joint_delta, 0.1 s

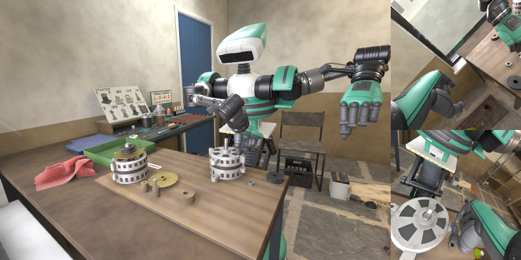R joints 95 -13 -90 45 124 -102 -99, 408 140 107, -7 -8 -99, -95 30 4, 1, tips 19 35 107, 18 57 108, 7 45 63, -10 43 56, -22 41 51. L joints 63 116 -47 123 108 -53 0, 400 417 221, 0 1 -100, -98 21 0, 19, tips 15 -23 124, 15 -71 125, 6 -44 74, -10 -40 66, -21 -39 60. Torso joints 227. Base. Camera 1018 360 371, -79 -56 -25, -57 82 -5

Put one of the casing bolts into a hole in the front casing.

R487597520635500620671499t501507497i501492495m500499500r500499500l501500500 L499499503502498499504501t500500500i500500500m500500500r500500499l500500500 B500500500
